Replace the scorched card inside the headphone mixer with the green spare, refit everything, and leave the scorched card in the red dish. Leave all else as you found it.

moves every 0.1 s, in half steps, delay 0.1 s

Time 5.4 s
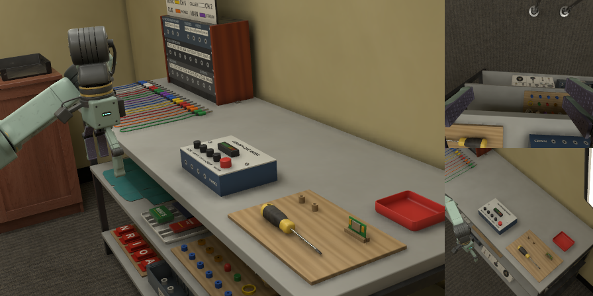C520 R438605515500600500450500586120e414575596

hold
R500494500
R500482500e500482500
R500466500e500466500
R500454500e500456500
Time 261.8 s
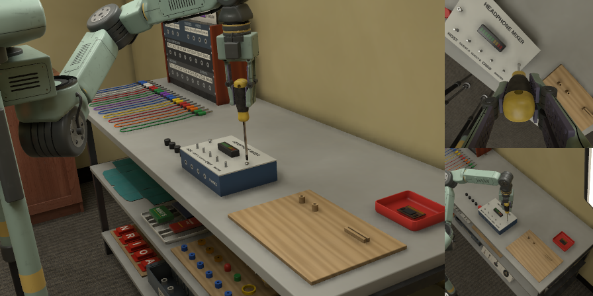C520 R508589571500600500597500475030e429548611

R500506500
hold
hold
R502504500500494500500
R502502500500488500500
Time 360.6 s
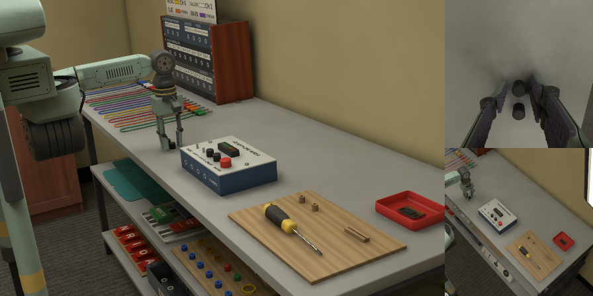C520 R454641653500600500411500455029e371586617

hold
hold
hold
hold
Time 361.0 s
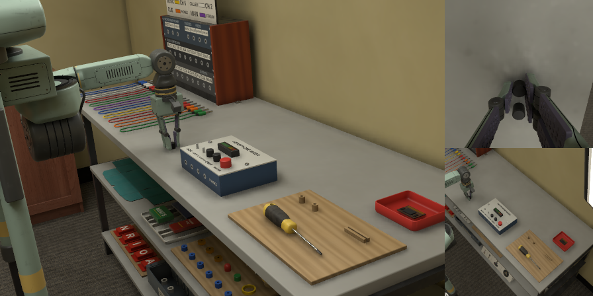C520 R454641653500600500411500455018e371586617

hold
hold
hold
R501484498
R503464493
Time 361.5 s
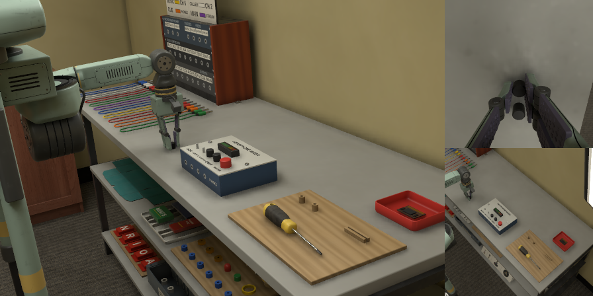C520 R454641653500600500411500455018e371585617

R510444481e509478502
R518436465
R529444442
R536458426
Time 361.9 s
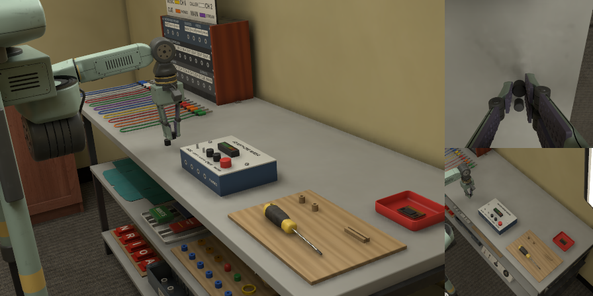C520 R457629647501600501411501455018e372579617

R540470417
R545474411
R544478409
R543478414498500500500
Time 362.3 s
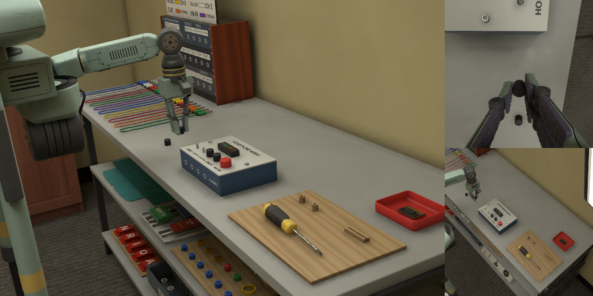C520 R466622629500600501411501455018e378575618

R543478414
R543478414
R542480416
R536484426498502500500
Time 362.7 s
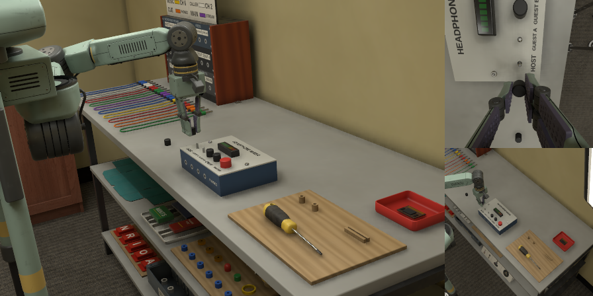C520 R475617610500600501411500455018e388569620

R523500451
R512516474
R504518491
hold
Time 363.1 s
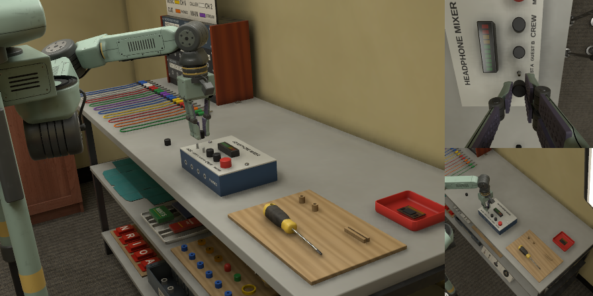C520 R480618601500600500410500456018e393569621

hold
hold
R503512497
R506522492
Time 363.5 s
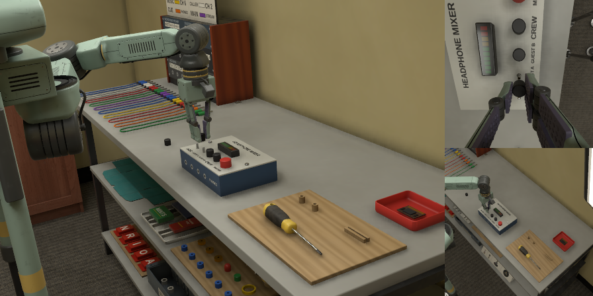C520 R480619601500600500410500455018e393569621

R504522493
R501516498
R500516500
R500518500
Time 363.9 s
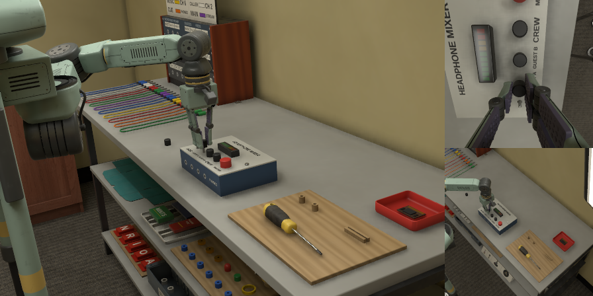C520 R481623600500600500410500456018e394571622

hold
hold
hold
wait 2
R500508500
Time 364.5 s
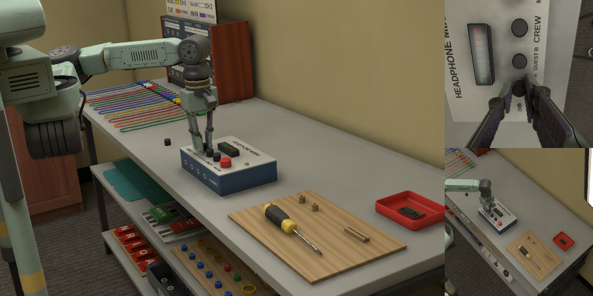C520 R481625600500600500410500456018e394572622

R500518500
R500522502
R500526502
hold
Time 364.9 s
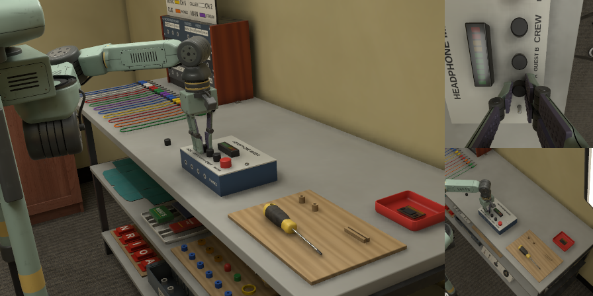C520 R481626600500600500410500456018e393573622

hold
R500518502
R500510502
R500502502
R500498502
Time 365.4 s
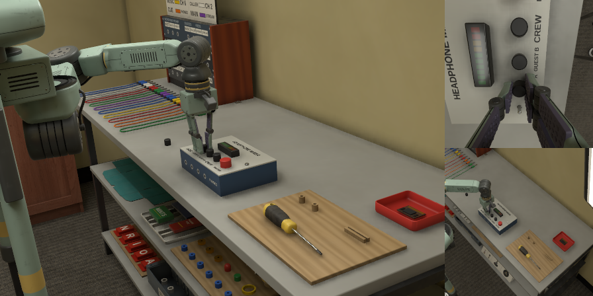C520 R481626600500600500410500456017e393573622

R500496502
hold
hold
R500496502502498500518
hold
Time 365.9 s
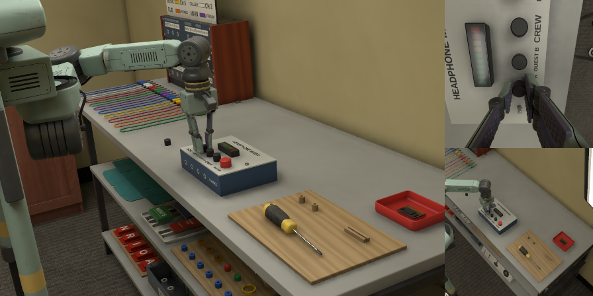C520 R481626600500600500411500455020e393572622

hold
hold
hold
hold
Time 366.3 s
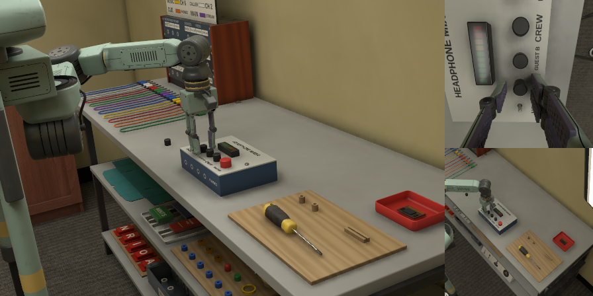C520 R481626600500600500411501455036e393572622

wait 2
R500482500
R500460500
R497434507
R491426521
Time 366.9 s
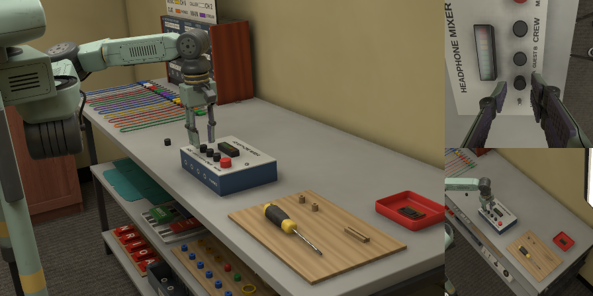C520 R481620600500600500411501455036e393570621

R475460549
R461502579
R455526595e444514491
R453530595e443498485
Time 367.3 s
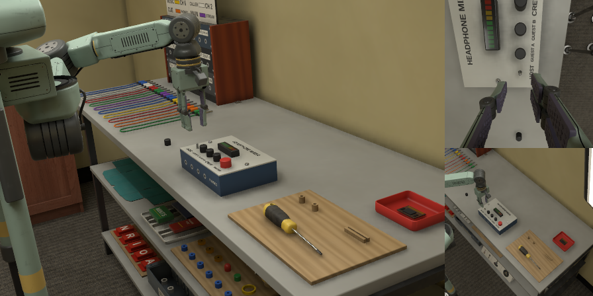C520 R474614612500600500411500455036e387568620

R454530593e456504488
R454530593e463518492
R454532593
R454530591
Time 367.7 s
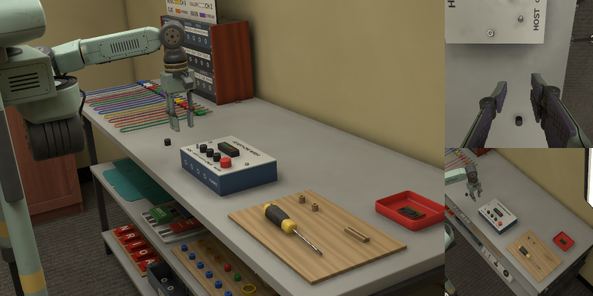C520 R463621635500600500411500455036e375572617

R454530591
R457530595
R459530588
R461530579
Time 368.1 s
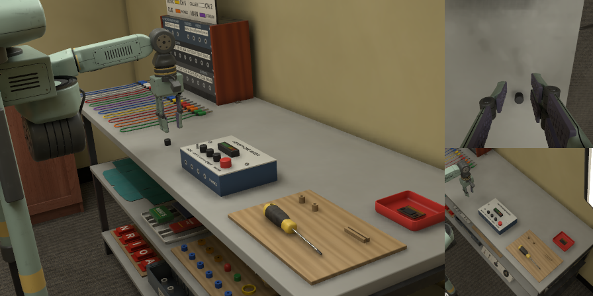C520 R453628655500600499411500455036e372576616

R475532551
R488532526
R498520509
hold
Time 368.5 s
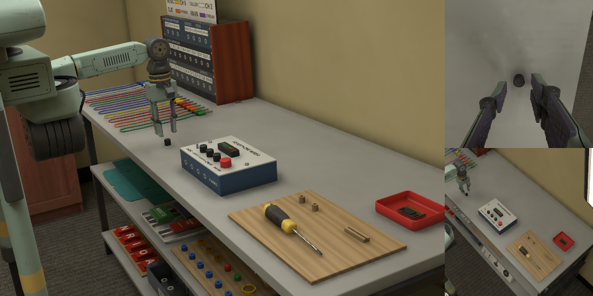C520 R449633662500600500411500455036e371579617

hold
hold
hold
R500512498
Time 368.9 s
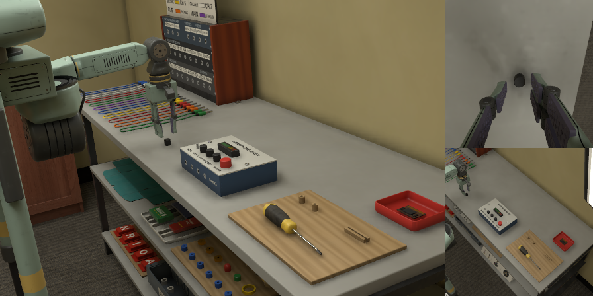C520 R449634662500600500411500455036e371580617

R500524498
R500530498
R500530498
R500522500
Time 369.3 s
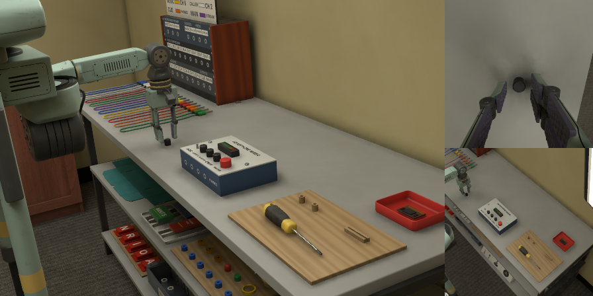C520 R449639662500600500411500455036e371582617

R500514500
R500506500
R500502500
R500500500500500500474
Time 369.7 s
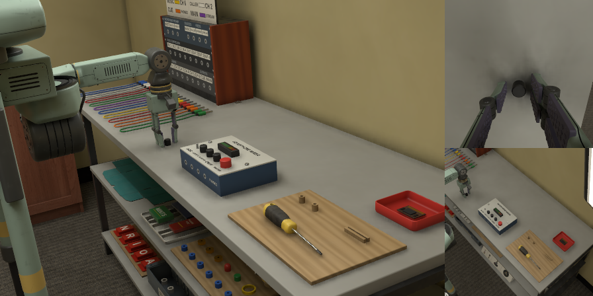C520 R449641662500600500411500455036e371583617

hold
hold
hold
hold
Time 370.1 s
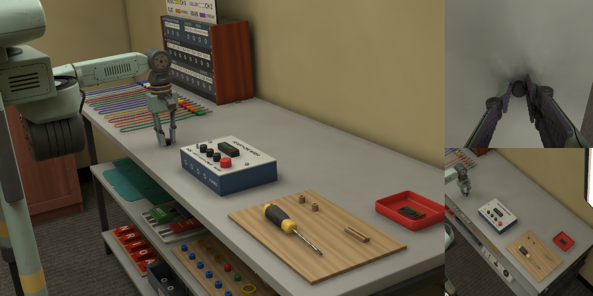C520 R449641662500600500411500455018e371583617

hold
hold
hold
hold
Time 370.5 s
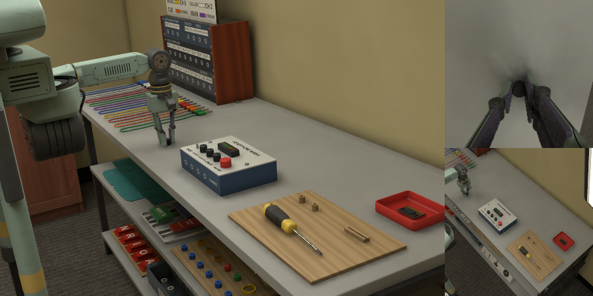C520 R449641662500600500411500455018e371583617

hold
R501482498
R505464488
R519456460
R534458434
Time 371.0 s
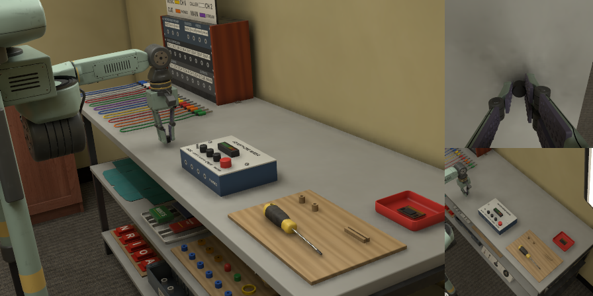C520 R450636660500600500411500455018e371580616

R542464416
R544468409
R545472405
R545472405
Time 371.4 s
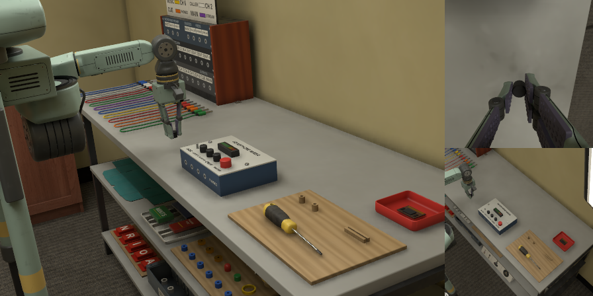C520 R459629642500600501411501455018e373575617

R547470405
R548470406
R545472411
R540476419
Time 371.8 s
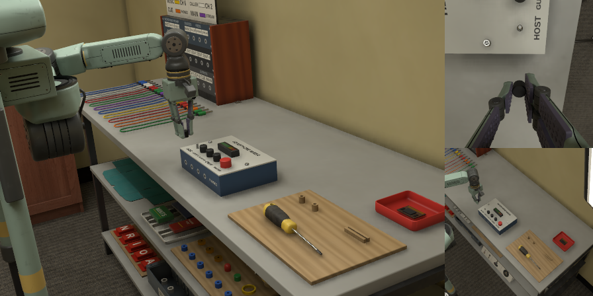C520 R469622622500600501411500455018e381570618

R531482439
R521488458
R509494479
hold
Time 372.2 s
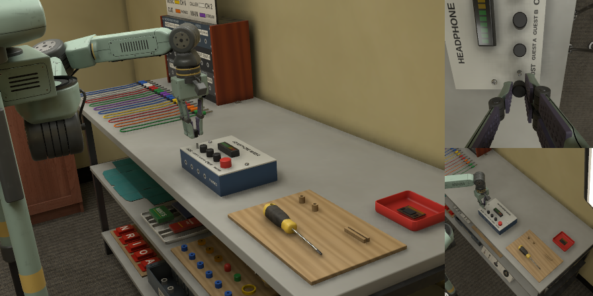C520 R475619610500600501411500455018e386567619

hold
hold
hold
R503510497
